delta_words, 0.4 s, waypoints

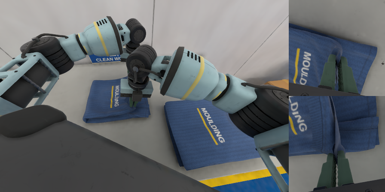R -49 359 237, -21 98 -3, 97 21 13, 5. L -82 356 460, -22 98 4, 97 21 14, 7. Base. Head 22 52. Camera 1255, 0 79 61, 100 0 0

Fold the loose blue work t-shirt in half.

R right 15 down 25 near 1 tipnear 1 tipleft 8 close 5 L right 16 down 26 tipnear 1 tipleft 7 close 1 B500500500
